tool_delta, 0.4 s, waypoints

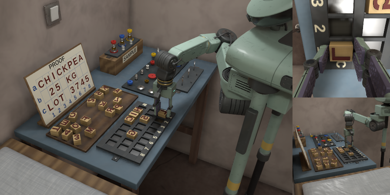R 88 814 1045, 0 100 0, -88 0 47, 40. Base. Camera 852, 1 58 82, 100 -2 0

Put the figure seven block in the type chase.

R501507476500500499500 B500500500
